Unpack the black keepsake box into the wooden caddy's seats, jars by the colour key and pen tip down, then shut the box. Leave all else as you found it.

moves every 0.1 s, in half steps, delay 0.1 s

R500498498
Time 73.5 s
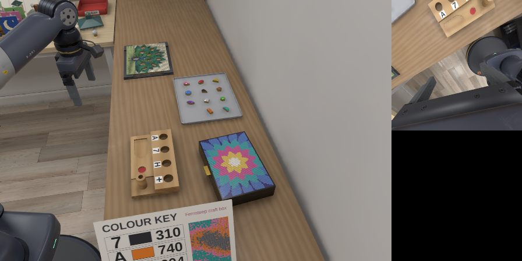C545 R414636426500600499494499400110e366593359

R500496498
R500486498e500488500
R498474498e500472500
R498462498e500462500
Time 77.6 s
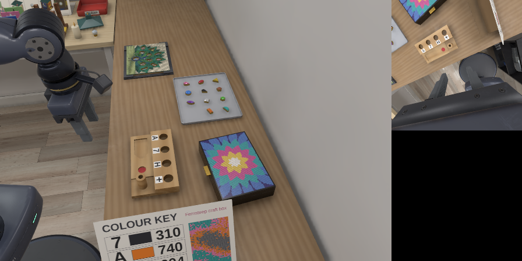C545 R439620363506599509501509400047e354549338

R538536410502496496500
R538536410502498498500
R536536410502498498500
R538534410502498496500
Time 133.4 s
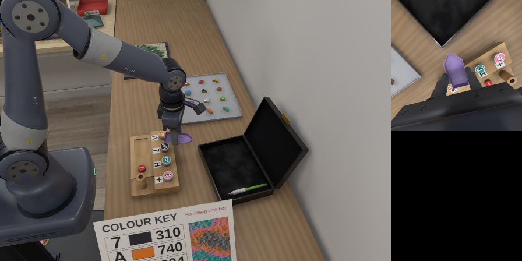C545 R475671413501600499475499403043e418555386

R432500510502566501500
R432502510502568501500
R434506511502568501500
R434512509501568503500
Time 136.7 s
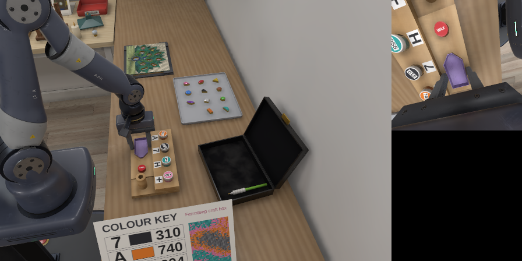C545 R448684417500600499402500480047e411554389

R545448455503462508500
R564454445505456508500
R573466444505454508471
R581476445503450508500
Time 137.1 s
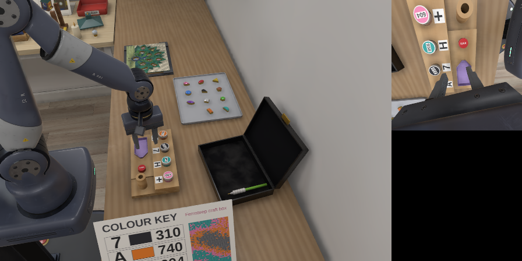C545 R458674407494600503412496454047e412553382

R587482447504450506500
R590490451504452506500
R593494454503452508500
R594498457503450508500
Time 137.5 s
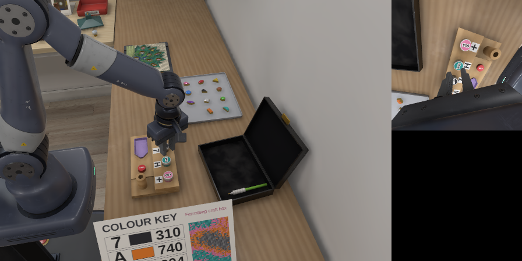C545 R477671396487599503434494425018e426557380

R593502459503450508500
R592504460503452508500
R593506463504452506500
R593508463506452507500
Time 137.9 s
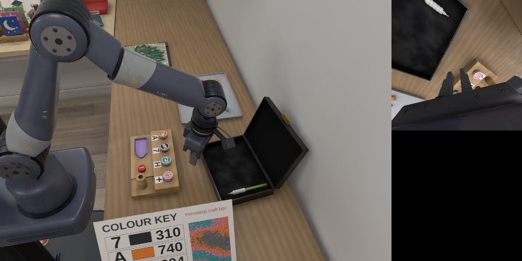C545 R498671387480598501466494406018e443567378

R595512466506452507500
R596514468504452506500
R591516469504452506500
R583518474504456506500
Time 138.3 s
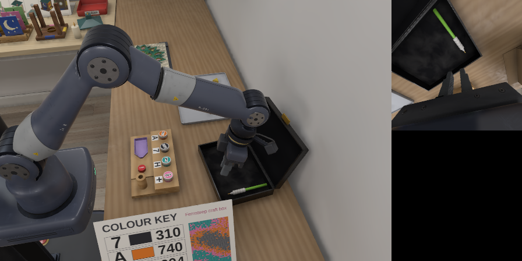C545 R519674380475597497502497400018e459584376

R571520478502464505500
R546520486501476503500
R523520491502486501500
R508512497
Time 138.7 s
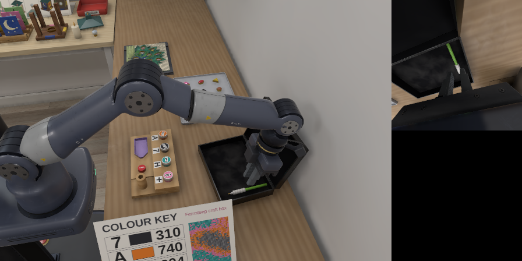C545 R532679376472596493526500403018e468597376

R503506499
hold
hold
hold
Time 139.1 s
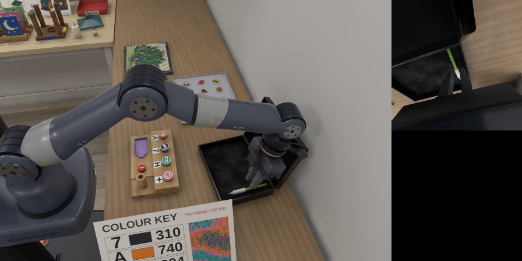C545 R533680376472596493527500404018e469598376

R497510501
R497524503500498500500
R497532503
R497530501
R498524499
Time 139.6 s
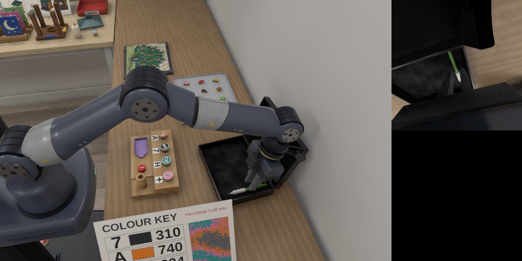C545 R532686376472596492528500404018e470600376

R498520499
hold
R498502499
hold
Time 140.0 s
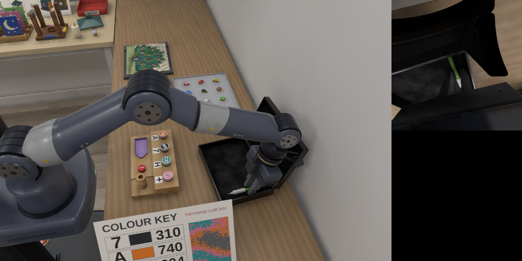C545 R532689376472596492528500404018e470602376

R498498499500500500489
hold
hold
hold
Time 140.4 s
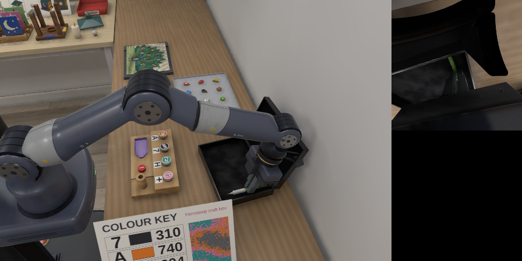C545 R532689376472596492528500404006e470602376

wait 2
R498482499498500499500
R496466499496504499500
R490458498488516491500
R480460497476528484500
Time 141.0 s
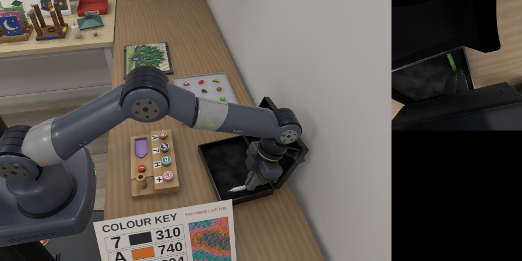C545 R532684376474596489523495403006e468597377

R465458497466538478500
R450458496461544474500
R442460495461546474500
R438462495459548473500
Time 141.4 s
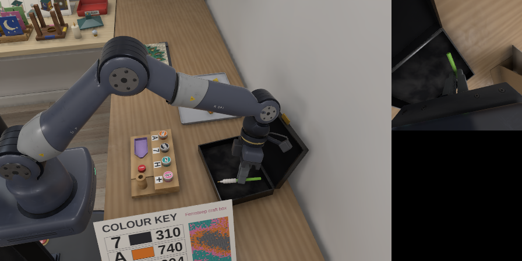C545 R522675375485594469489467406006e457581382

R435466496459548473500
R432470498459548473500
R430472497458548475500
R430472497460548476500
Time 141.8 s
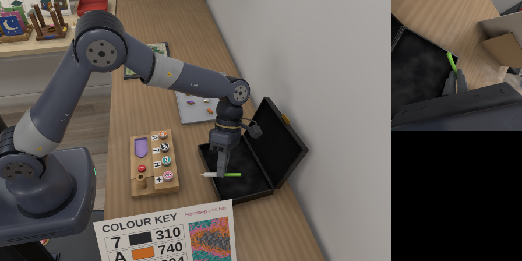C545 R508669375487583445451447431006e447573388

R428474498459548473500
R426474497459548473500
R423476499459550473500
R425476499459550473500
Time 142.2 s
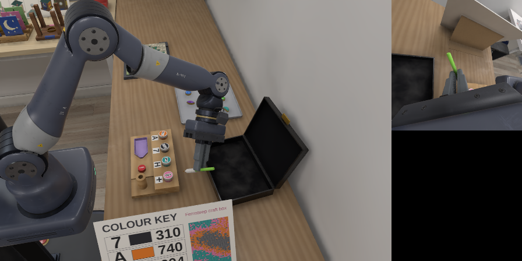C545 R492663375479566428421445472006e443571393

R425478501458548475500
R424480503458548475500
R421482504459548473500
R421484506459548473500
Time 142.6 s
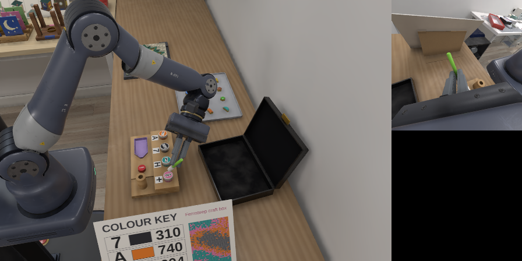C545 R476659376463547420410460518006e442572397

R421486506459550473500
R424490509461548474500
R430494510464544477500
R440498507469538482500
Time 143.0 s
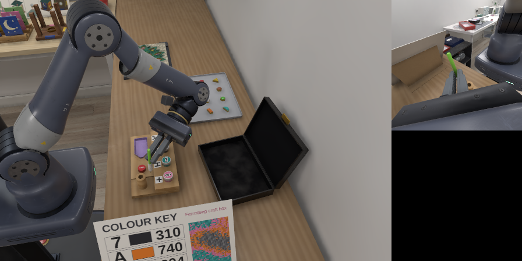C545 R459657378444532424418489556006e443573398

R463508503479524488500
R480516501490514492500
R491512501497506497500
R498506499
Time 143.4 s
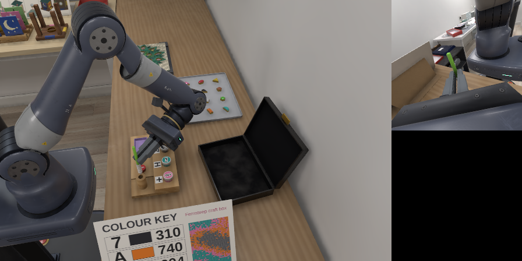C545 R454659379437529428425501566006e445575399

hold
hold
hold
R496508499502500501500
R496514499
